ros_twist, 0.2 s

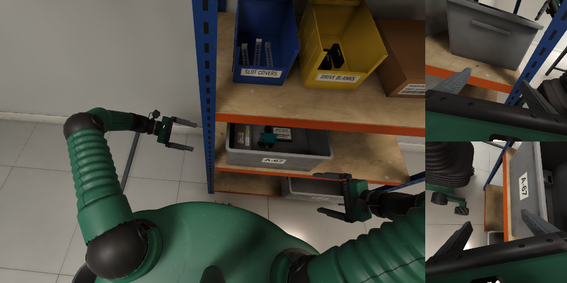R 322 -323 169, 28 47 -84, 86 27 44, 110. L 509 176 70, 7 -94 -33, -99 -9 4, 110. Base. Head 10 63. Camera 95 11 884, 45 8 -89, 17 -98 0

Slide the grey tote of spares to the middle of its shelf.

right_twist: {linear: {x: 0.022, y: -0.036, z: -0.033}, angular: {x: 0.35, y: 0.00, z: -0.64}}
right_gripper: {position: 0.110}
left_twist: {linear: {x: 0.140, y: -0.096, z: -0.049}, angular: {x: 0.09, y: -0.11, z: -0.04}}
left_gripper: {position: 0.110}
cmd_vel: {linear: {x: 0.000, y: 0.000}, angular: {z: 0.00}}
head: {pan: 0.00, tilt: 0.00}
